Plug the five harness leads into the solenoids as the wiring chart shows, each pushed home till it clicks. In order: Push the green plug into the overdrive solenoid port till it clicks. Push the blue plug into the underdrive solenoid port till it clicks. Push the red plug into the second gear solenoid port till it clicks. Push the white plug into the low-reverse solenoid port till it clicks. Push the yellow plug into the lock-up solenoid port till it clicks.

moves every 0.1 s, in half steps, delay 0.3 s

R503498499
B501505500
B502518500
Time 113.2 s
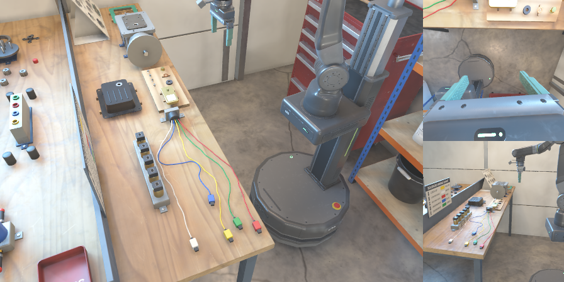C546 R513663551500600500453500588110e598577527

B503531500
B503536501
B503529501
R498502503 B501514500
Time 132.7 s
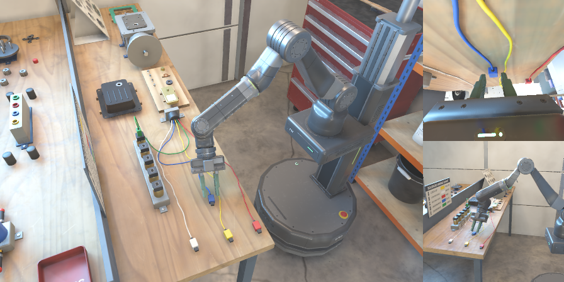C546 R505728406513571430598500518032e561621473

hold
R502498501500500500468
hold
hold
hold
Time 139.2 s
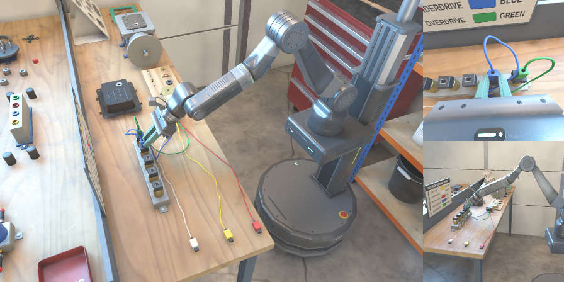C546 R445709449434570473462500593019e560618481

hold
hold
hold
hold
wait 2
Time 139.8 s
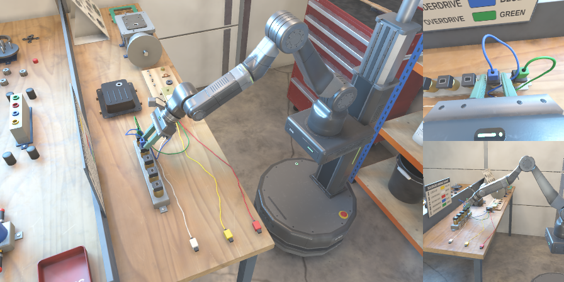C546 R445709449434570474462500593032e560618481

hold
R518482506
R532466512499502497500
R548460509494508490500
R555464502490516481500
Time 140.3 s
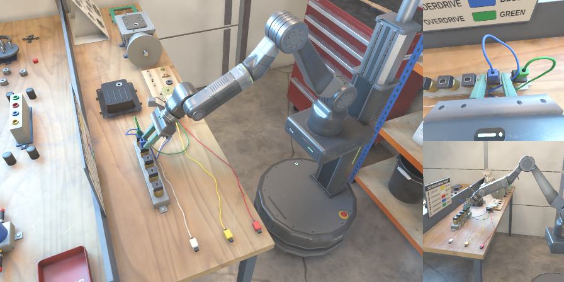C546 R445709449434571474462500593032e560618481

R563472488489520475500
R565480475488520472500
R565490468488520472500
R564498465488522472500
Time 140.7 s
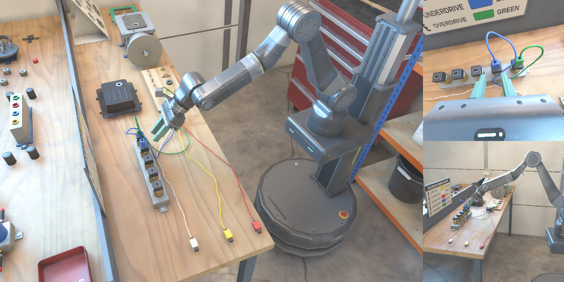C546 R455701450439576475471508595032e568611483

R564502461488522472500
R563502460487522471500
R561502459487520471500
R561502459488520472500
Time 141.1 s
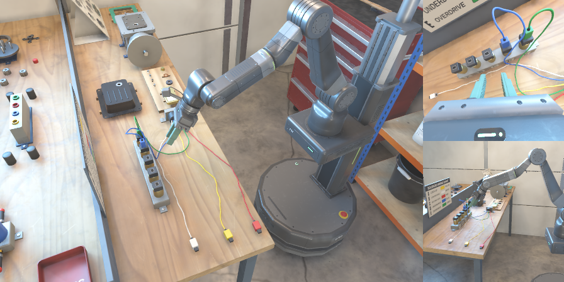C546 R470699443452585477490521597032e575607482

R561502459488522472500
R561502459488522472500
R561502459488520472500
R560504461487520471500
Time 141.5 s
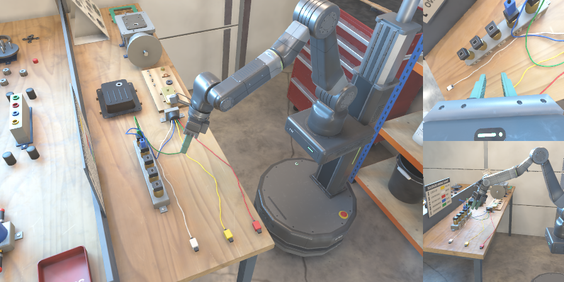C546 R483700433467591475511530595032e579606480

R560504461487522471500
R562502462488522472500
R563502460487520474500
R561502459487520474500
